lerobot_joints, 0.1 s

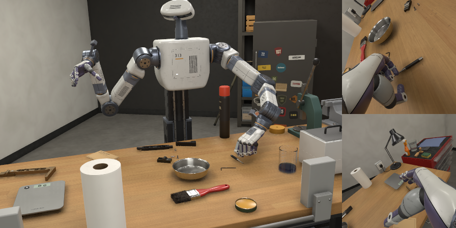R joints -20 32 91 138 73 -91 62, 280 -527 355, 78 31 -54, 41 -91 8, 96, tips 15 -12 123, 21 106 124, 4 106 125, -13 107 122, -28 104 102. L joints 62 21 -66 52 95 -64 -65, 649 99 19, 0 0 -100, -14 99 0, 13, tips 17 -27 107, 17 -67 108, 6 -43 75, -10 -40 66, -22 -39 59. Torso joints 827. Base. Camera 1921 -543 619, -93 23 -27, 25 97 -4
{"right_j1.pos": -19.8, "right_j2.pos": 31.7, "right_j3.pos": 91.0, "right_j4.pos": 138.0, "right_j5.pos": 73.1, "right_j6.pos": -91.4, "right_j7.pos": 61.6, "right_grip.pos": 100, "right_thumb_x.pos": 14.9, "right_thumb_y.pos": -12.0, "right_thumb_z.pos": 123.1, "right_index_x.pos": 21.1, "right_index_y.pos": 105.6, "right_index_z.pos": 124.2, "right_middle_x.pos": 3.9, "right_middle_y.pos": 106.3, "right_middle_z.pos": 125.3, "right_ring_x.pos": -12.6, "right_ring_y.pos": 106.7, "right_ring_z.pos": 121.6, "right_little_x.pos": -28.1, "right_little_y.pos": 104.4, "right_little_z.pos": 102.2, "left_j1.pos": 61.5, "left_j2.pos": 21.3, "left_j3.pos": -66.0, "left_j4.pos": 51.9, "left_j5.pos": 95.1, "left_j6.pos": -64.1, "left_j7.pos": -65.3, "left_grip.pos": 13, "left_thumb_x.pos": 17.1, "left_thumb_y.pos": -27.4, "left_thumb_z.pos": 106.8, "left_index_x.pos": 17.2, "left_index_y.pos": -66.7, "left_index_z.pos": 108.2, "left_middle_x.pos": 6.2, "left_middle_y.pos": -43.4, "left_middle_z.pos": 74.7, "left_ring_x.pos": -9.6, "left_ring_y.pos": -40.2, "left_ring_z.pos": 66.4, "left_little_x.pos": -21.6, "left_little_y.pos": -38.7, "left_little_z.pos": 59.4, "t1.pos": 827.3, "forward.pos": 0.0, "left.pos": 0.0, "turn_left.pos": 0.0}

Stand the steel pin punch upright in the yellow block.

{"right_j1.pos": -19.8, "right_j2.pos": 31.7, "right_j3.pos": 91.1, "right_j4.pos": 138.0, "right_j5.pos": 73.2, "right_j6.pos": -91.4, "right_j7.pos": 61.6, "right_grip.pos": 100, "right_thumb_x.pos": 14.9, "right_thumb_y.pos": -12.0, "right_thumb_z.pos": 123.1, "right_index_x.pos": 21.1, "right_index_y.pos": 105.6, "right_index_z.pos": 124.3, "right_middle_x.pos": 3.9, "right_middle_y.pos": 106.3, "right_middle_z.pos": 125.3, "right_ring_x.pos": -12.6, "right_ring_y.pos": 106.7, "right_ring_z.pos": 121.6, "right_little_x.pos": -28.1, "right_little_y.pos": 104.3, "right_little_z.pos": 102.2, "left_j1.pos": 59.8, "left_j2.pos": 23.5, "left_j3.pos": -66.9, "left_j4.pos": 60.2, "left_j5.pos": 93.2, "left_j6.pos": -62.9, "left_j7.pos": -60.5, "left_grip.pos": 13, "left_thumb_x.pos": 17.1, "left_thumb_y.pos": -27.4, "left_thumb_z.pos": 106.8, "left_index_x.pos": 16.8, "left_index_y.pos": -66.8, "left_index_z.pos": 108.2, "left_middle_x.pos": 6.2, "left_middle_y.pos": -43.4, "left_middle_z.pos": 74.9, "left_ring_x.pos": -9.6, "left_ring_y.pos": -40.2, "left_ring_z.pos": 66.6, "left_little_x.pos": -21.4, "left_little_y.pos": -38.7, "left_little_z.pos": 59.3, "t1.pos": 827.3, "forward.pos": 0.0, "left.pos": 0.1, "turn_left.pos": 0.0}
